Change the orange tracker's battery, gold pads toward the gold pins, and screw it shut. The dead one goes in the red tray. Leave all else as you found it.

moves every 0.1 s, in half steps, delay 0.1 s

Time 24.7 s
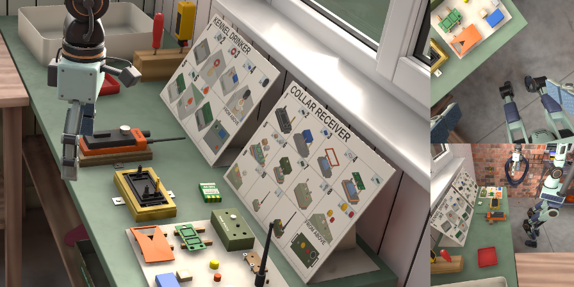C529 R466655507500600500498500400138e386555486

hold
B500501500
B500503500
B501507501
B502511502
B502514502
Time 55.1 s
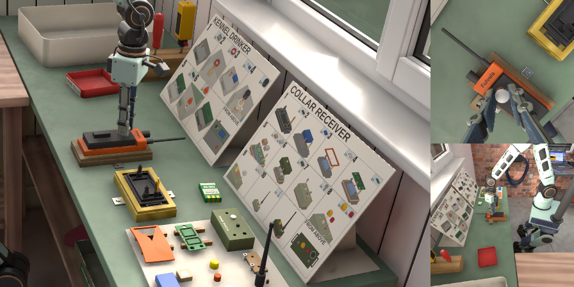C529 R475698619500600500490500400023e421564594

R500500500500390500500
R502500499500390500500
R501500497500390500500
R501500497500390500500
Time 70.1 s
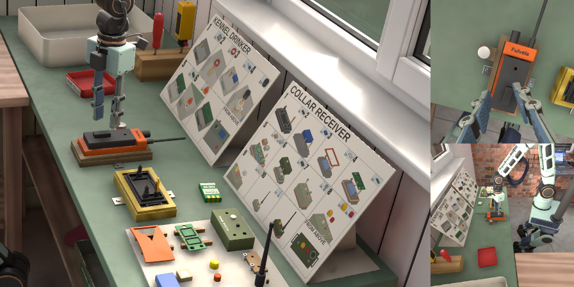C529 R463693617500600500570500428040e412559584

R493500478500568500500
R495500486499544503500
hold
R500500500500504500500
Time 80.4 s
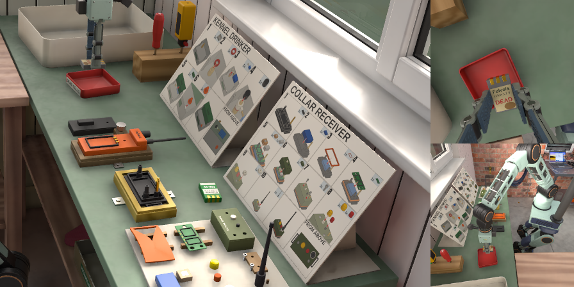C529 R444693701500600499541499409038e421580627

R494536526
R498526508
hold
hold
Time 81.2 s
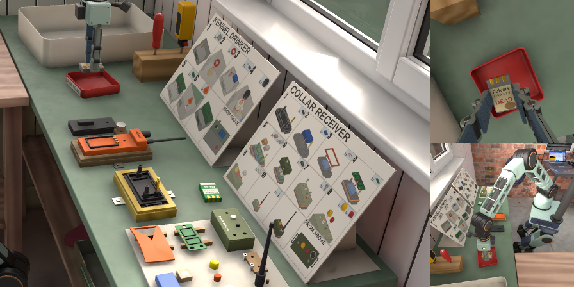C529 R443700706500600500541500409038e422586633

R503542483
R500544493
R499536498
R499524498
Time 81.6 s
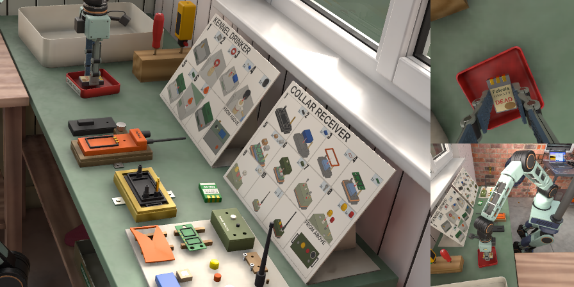C529 R443709703500600500541500409038e424588634

R500510500
hold
hold
R500502500500500500515
hold
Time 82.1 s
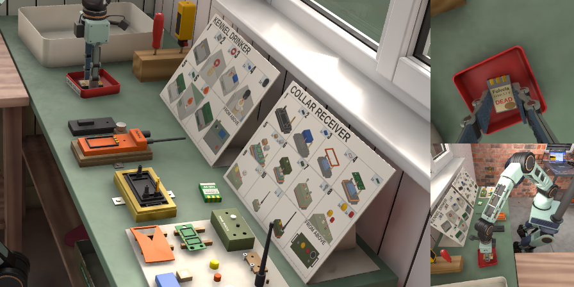C529 R443711703500600500541500409038e424589635

hold
hold
hold
hold
R500484500500502500500
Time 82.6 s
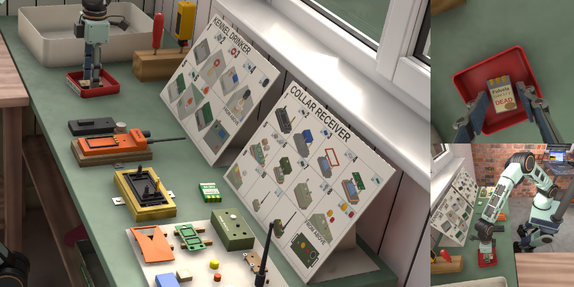C529 R443711703500600500541500409053e424589635

R500456500500504500500
R503428498500510500500
R508410490500522500500
R518412476498532501500
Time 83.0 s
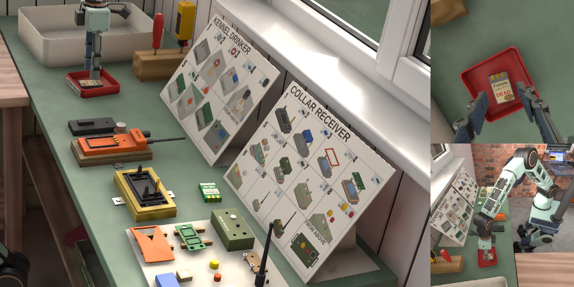C529 R444700703500600500535500406053e422585632

R531432457498534501500
R545458438500534500512
R556480423500532500500
R564492416498532501500
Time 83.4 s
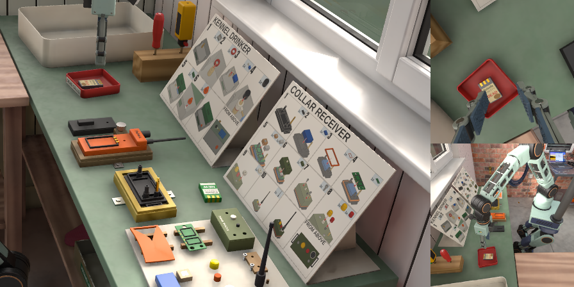C529 R451687692501600500510500401057e420576623

R565500415498530501500
R565502415500530500500
R566500412500530500500
R564500413500530500500
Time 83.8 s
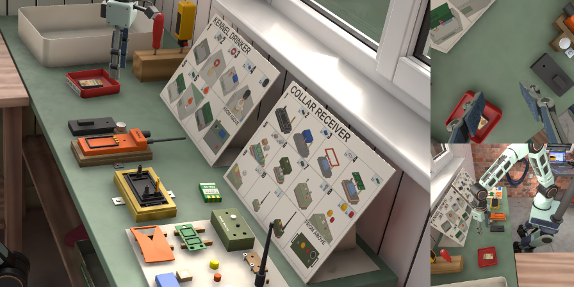C529 R465686673500600501487501401065e421571613

R562500414498530501500
R564500413497530499500
R566500412499530498500
R564500413500530500500
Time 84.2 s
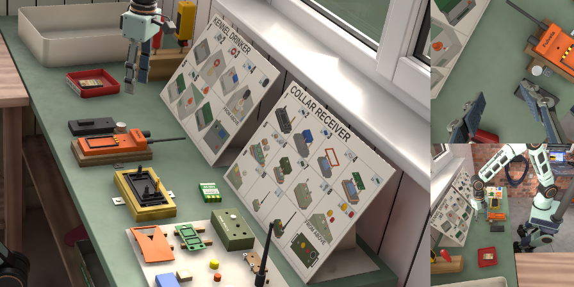C529 R479686654500600500465500407065e424569605

R566500412500530500500
R566500412497530499500
R562500414497530499500
R564500416500530500500
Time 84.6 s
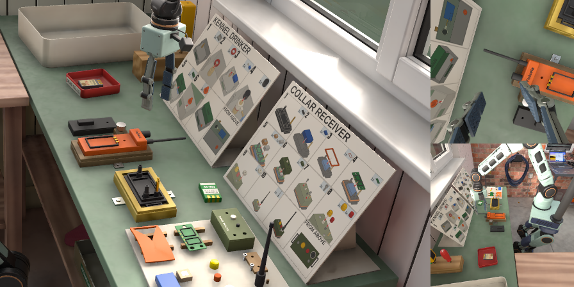C529 R493686634500600500444500417065e428569599

R565500415500530500500
R566500412499530498500
R562502414499528498500
R564500413500530500500
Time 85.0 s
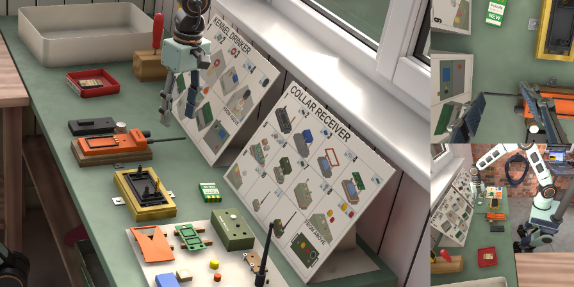C529 R507686615500600500427500432065e434571594

R565500415500530500500
R564502413499530498500
R562506414499532498500
R556520423500532500500
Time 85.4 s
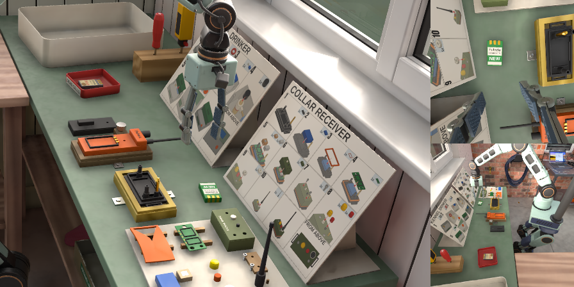C529 R522687594500600500411500453065e444578588

R547542437500532500500
R531556460499530498500
R515560480499524498500e527528494
R505546494499516498500
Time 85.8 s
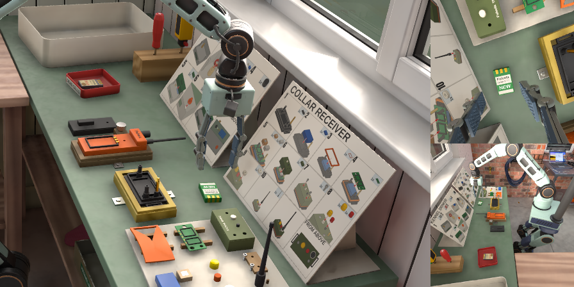C529 R530697584499600500403499474065e453586585

hold
R500502500
hold
hold
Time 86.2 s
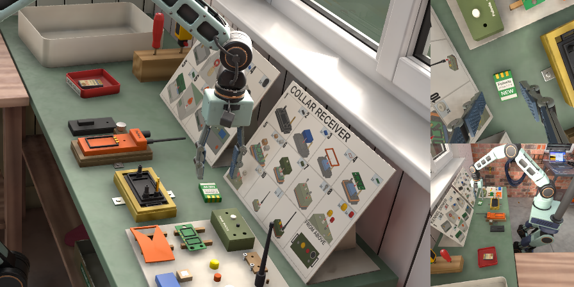C529 R530700584500600500403500477065e453587585

R495520503500498500497
R489538505500496500500
R491542504
R494532502500498500500
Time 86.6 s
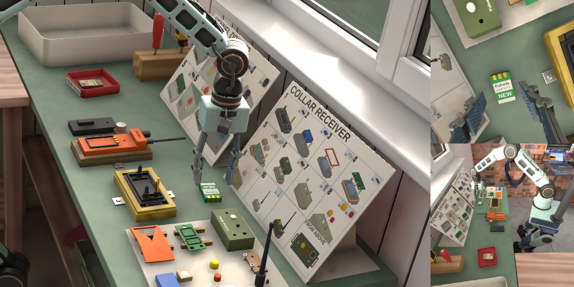C529 R528705584500600500403500475062e454588586

R496528501
R500524500
R500514500
R500504500
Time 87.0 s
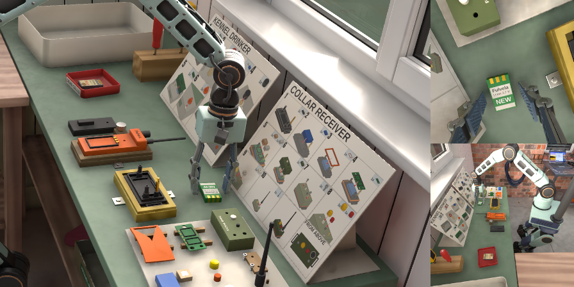C529 R528711585500600500403500475062e456591586

hold
R500500500500500500466
hold
R500500500
hold
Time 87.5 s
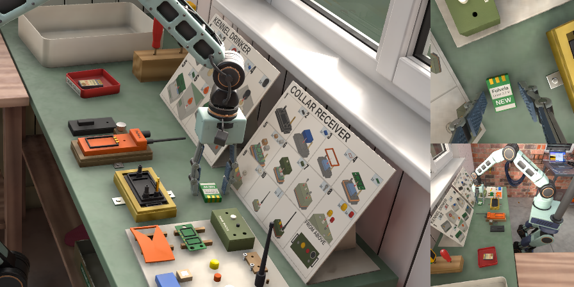C529 R528711585500600500403500475051e456591586

hold
hold
hold
hold
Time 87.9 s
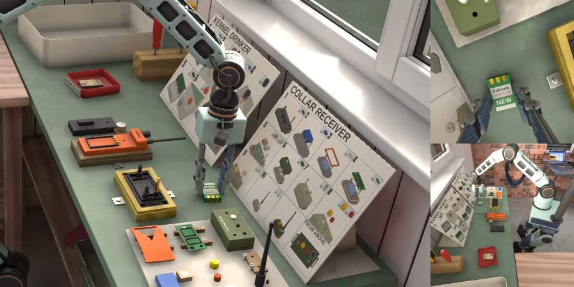C529 R528711585500600500403500475038e456591586

hold
hold
R500478500500494500500
R500452500500486500500
R494426502500470500500
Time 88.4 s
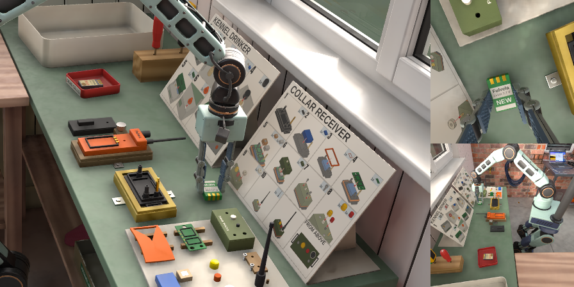C529 R528706585500600500405500470038e454588586

R487412506500454500500
R467414515500442500500
R445430523500438500500
R425458532500440500500
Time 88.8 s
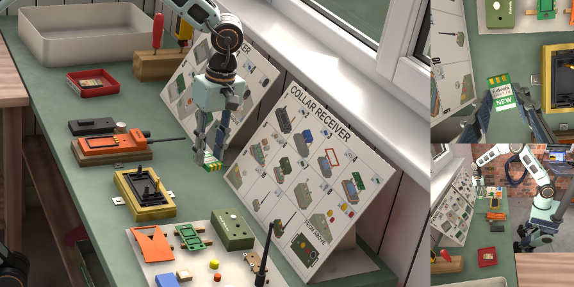C529 R523691587501600500421500439038e447580584

R410478539499442503500
R404492544499444503500
R401498543499446503500
R400500541498448501500
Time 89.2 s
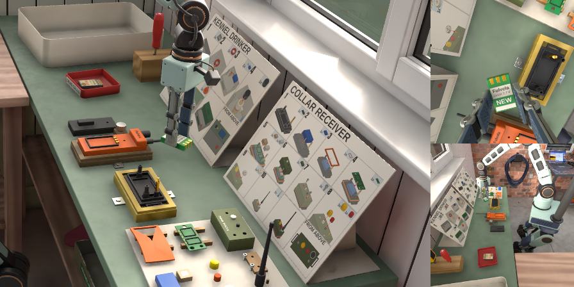C529 R503686596501600500454500411038e433569583

R403500542501450502500
R402500545501448502500
R401500543499448503500
R404502541499450503500
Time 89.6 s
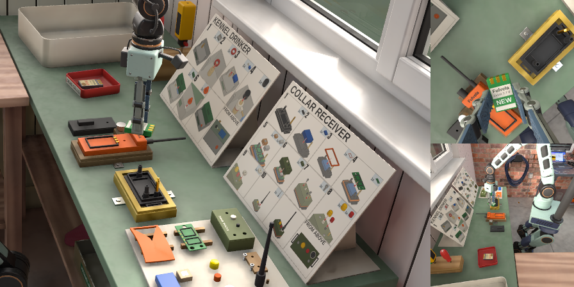C529 R482686605501600500492500400038e419561583

R412506538501450502500
R432524532501452502500
R454542521500456500500
R478552510499468503500
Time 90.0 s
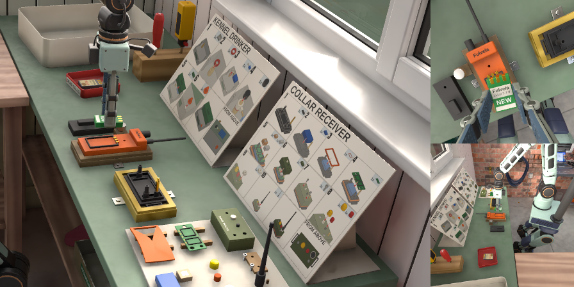C529 R465690613501600500529499404038e409558583

R491548504501482502500
R498530501
hold
hold
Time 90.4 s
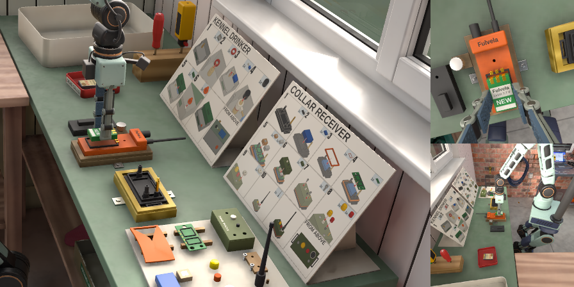C529 R463698614500600500541500409038e415560585

hold
R503510501
R503522501
R503524501
